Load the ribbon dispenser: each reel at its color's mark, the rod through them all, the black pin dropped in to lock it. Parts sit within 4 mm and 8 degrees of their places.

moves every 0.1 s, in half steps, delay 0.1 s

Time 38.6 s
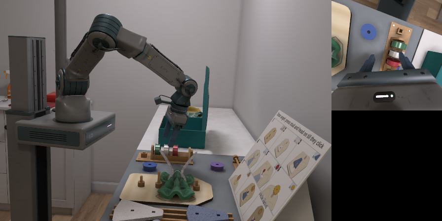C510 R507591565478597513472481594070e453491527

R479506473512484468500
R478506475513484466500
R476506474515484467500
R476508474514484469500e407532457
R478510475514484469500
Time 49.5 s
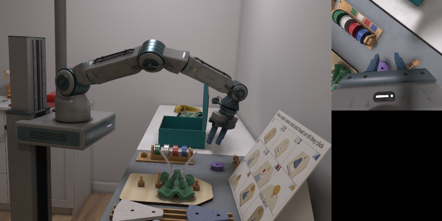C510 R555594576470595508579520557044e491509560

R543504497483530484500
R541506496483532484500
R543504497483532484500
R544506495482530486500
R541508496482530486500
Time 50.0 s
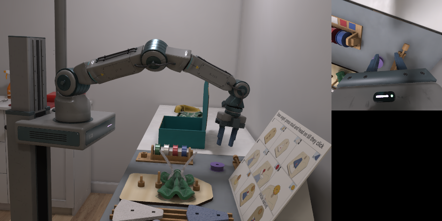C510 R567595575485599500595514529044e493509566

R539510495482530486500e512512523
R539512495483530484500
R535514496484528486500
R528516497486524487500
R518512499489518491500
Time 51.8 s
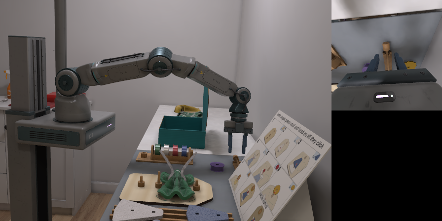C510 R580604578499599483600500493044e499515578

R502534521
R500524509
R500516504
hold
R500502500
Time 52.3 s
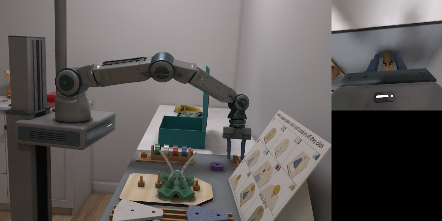C510 R580611582499598483600500493044e500520581

R501500498499500502466
hold
R500500500
hold
hold
hold
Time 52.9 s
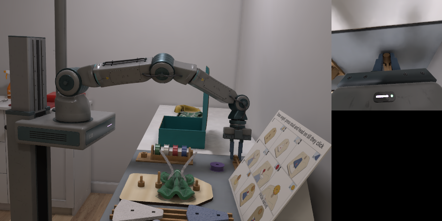C510 R580611582498598482600501493021e501521582

R500494500
R500486500
R498468499501496498500
R498450499500492500500
R496426498500484500500
R494410499500476500500e477438483
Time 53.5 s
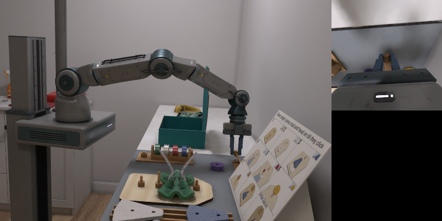C510 R580605582499598482600500496020e499516581

R488398497500472500500e470430478
R482396496500470500500
R476396496500468500500
R467398494499468502500
R458402492501468503500
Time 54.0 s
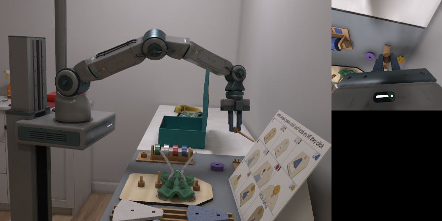C510 R576579582505598483598499522020e491496576

R449406491502468501500e439424471
R441412489500468500500e430424469
R433420488500468500500
R422432488502468501500
R415444484502468501500
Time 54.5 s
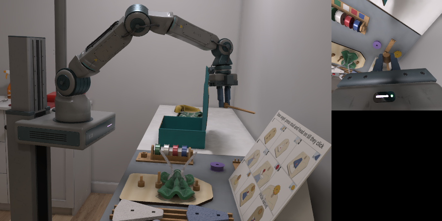C510 R562554579510598485586500550020e473475570

R407458483500468500500
R402474483499468502500
R400494484499468502500e408450496
R402514483502468501500
R409534484502468501500
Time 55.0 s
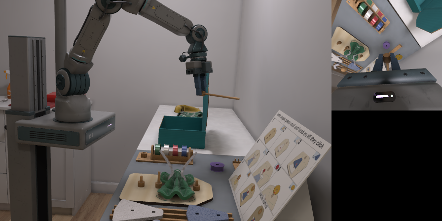C510 R536545575514598488567500574020e448458567

R414550486500468500500
R426568489500468500500
R434580491500468500500
R447590492500468500500e500512470
R459596495500470500500e519522458
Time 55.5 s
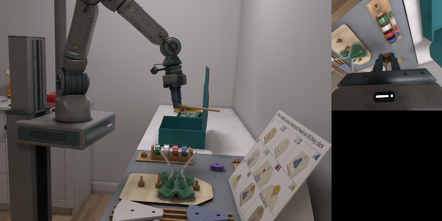C510 R515561571517598493542500591020e434452567

R471598496500470500500
R478596499500470500500
R485586500500474500500
R491572500500478500500
R496550500500484500500
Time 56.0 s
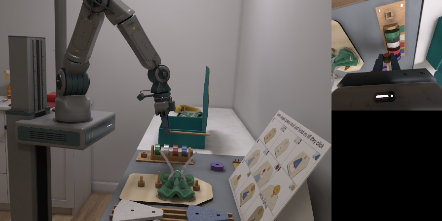C510 R507586570518598498515499599020e443460557

R497530501500492500500
R498512499
hold
hold
R500500500
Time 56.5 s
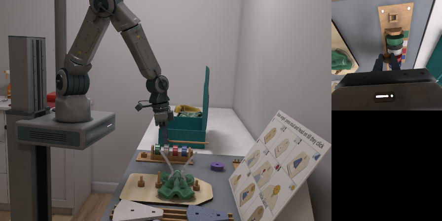C510 R506593570518598499508499600020e449463556

B499500500
B492500500
B479500500
R496496500498498499500 B465500499
R496496500 B453500499
B444500499
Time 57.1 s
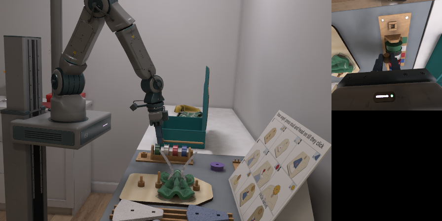C510 R498594571518598499507500600020e441463558

B440500499
B440500499
B444500499
B452500499
B464500499
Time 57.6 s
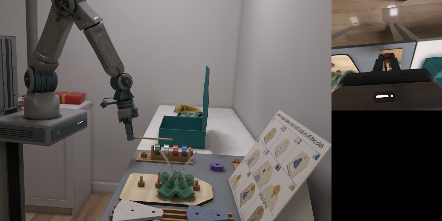C510 R468593578518598499507500600020e411463565

B477500499
hold
hold
hold
hold
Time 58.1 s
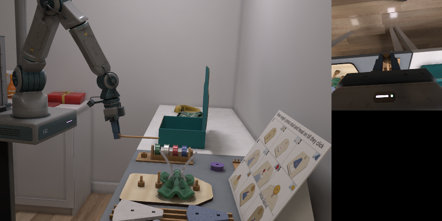C510 R457593580518598499508500600020e400463567

hold
hold
hold
hold
hold
hold
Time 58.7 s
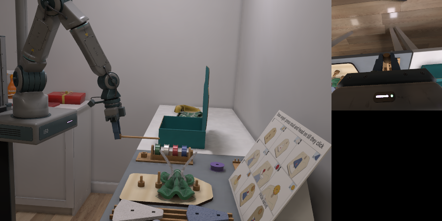C510 R457593580518598499508500600020e400463567

hold
hold
R491502500497500501500
R481506503493500501500
R469512506490500502500
R457520507488500501500
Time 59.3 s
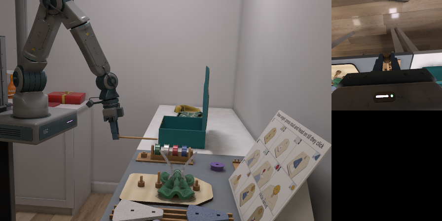C510 R455594580518598496508503600020e401462570

R461530505488500501500
R468536503490500502500e542506554
R481540503e543516528
R491536500
R500526500
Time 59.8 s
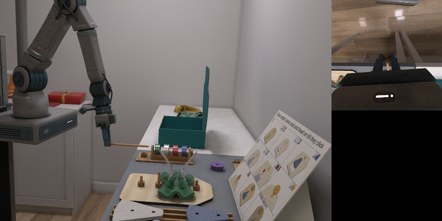C510 R447603581517598488507510599020e409462583

R504516500
R509506500498500499500
R514500498
R516500498
R515500500
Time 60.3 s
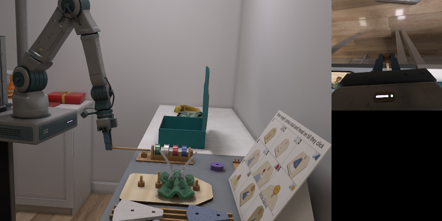C510 R449606581517598488508511599020e414465581

R512500499
R507500499
hold
Re501498507
R500500500
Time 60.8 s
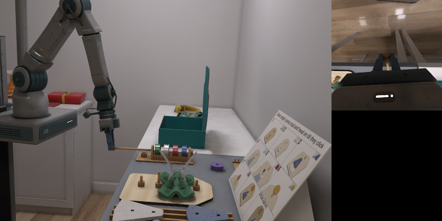C510 R451606581517598488508511599020e415466582

hold
hold
hold
R507500499
R518500499503500499500
R531500499
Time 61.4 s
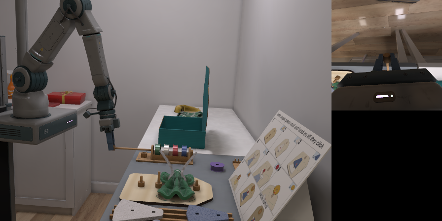C510 R452606581517598488508511599020e415466583

R543498497504500500500
R550498496504500500500
R553500495505500498500
R554500496505500498500
R554498496504500500500
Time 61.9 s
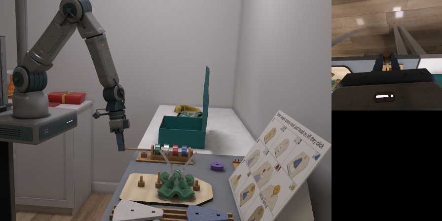C510 R463606580517598491508507599020e417470576

R554498496504500500500
R554500496505500498500
R553500495505500498500
R551500494504500500500
R547500497504500500500
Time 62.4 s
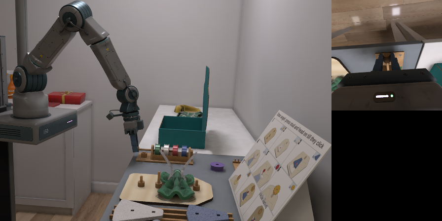C510 R478606579518598496508503600020e419477566

R542500499
R532500497
R523500497
R516500498501500498500
R512500499
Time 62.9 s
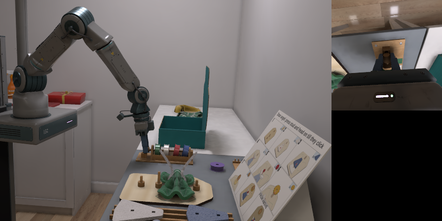C510 R487606578517598498508501600021e422483563

hold
hold
hold
R506500501499502497500
R502500501500502496500
R497500501
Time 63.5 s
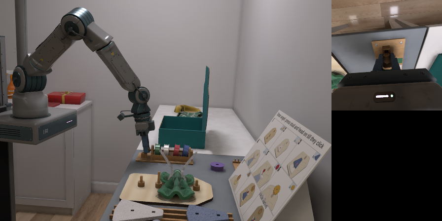C510 R488606578517599498508500600020e422483562

R494500499500500496500e495492502
R492500499499500497500e496494500
hold
hold
hold
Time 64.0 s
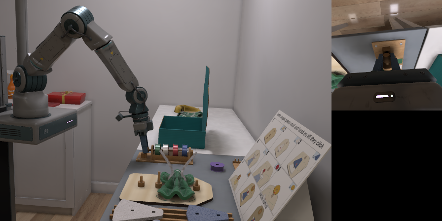C510 R487606578519598498508500600020e421482563

hold
hold
R500498500499500502500
R499498502500500504500
R499500502500500504500
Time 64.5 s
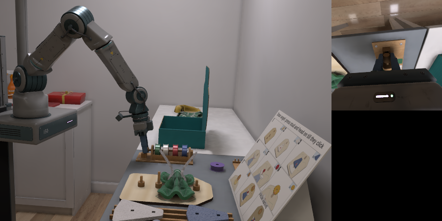C510 R487606578519598498508501600020e421482563

R500500500
R503500499499500502500
R507500499
R512500499
R511500500
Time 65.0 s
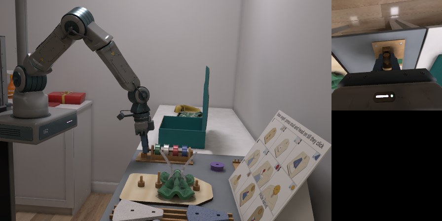C510 R487606578516599498508501600020e422483562

R508500501
R504500500
hold
hold
R501500498500500500500
hold
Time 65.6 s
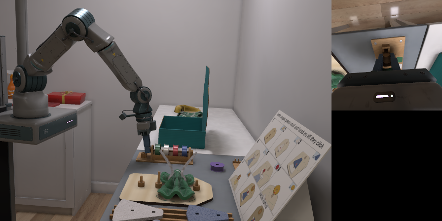C510 R489606578516599498508501600020e423484562

R500500500500500500518
hold
hold
hold
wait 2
R500492500
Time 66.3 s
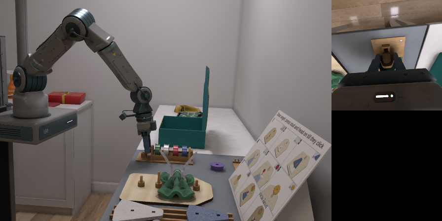C510 R489606578516599498508501600038e423484562

R500480500
R498462499
R498448499
R499438502
R500436500
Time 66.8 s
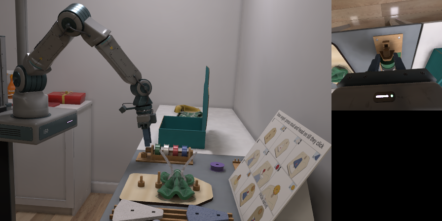C510 R489597578516599498508501600038e419480562

R500450500e474480495
R500468500
R500484500
hold
hold
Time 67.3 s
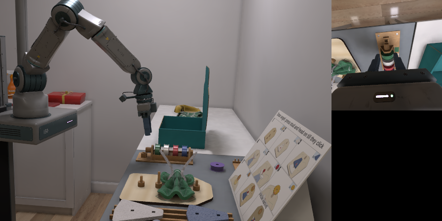C510 R488587578516599498508501600038e413475562

hold
hold
B501500500
B510500500
B523500500
B533500500
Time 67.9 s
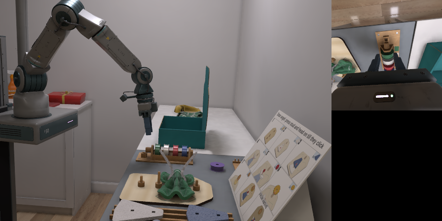C510 R490587578516599498508501600038e415475561

B531500500
B517500500
hold
hold
hold
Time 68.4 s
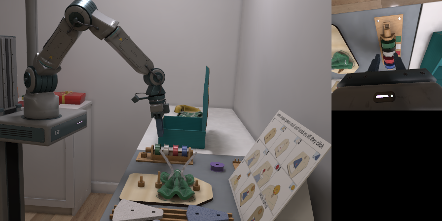C510 R501587576516599498508501600038e426475559

hold
hold
hold
hold
R511496494499502497500
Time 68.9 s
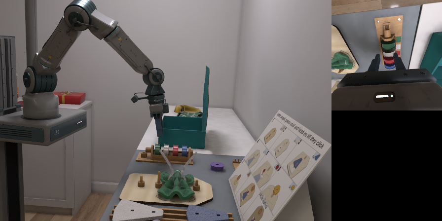C510 R501587576516599498508501600038e425475559

R526492485499504493500
R550490472497506488500
R571490459495510482488
R589494452494512478500
R597500449495512476500e534534497
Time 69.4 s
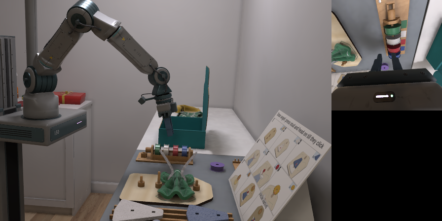C510 R513585569526596494514503599027e428476560

R601506444493512475500e538542497
R599510443493512475500
R600512446493512475500
R600512446493514475500
R601514444493514475500
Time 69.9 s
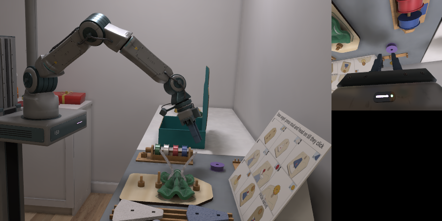C510 R540587555545588485526503597026e438488560

R599516445492512474500
R595520448493512475500e549574513
R590522450493512477500e545580513
R576522457494510480500
R559520469497508483500
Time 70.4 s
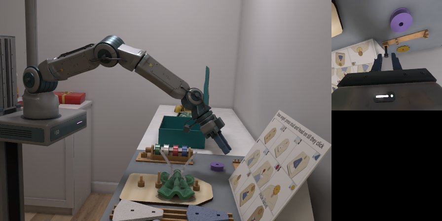C510 R566592541560576475537501593026e451506563

R538514479497506488500
R521508487
R509502495
hold
hold
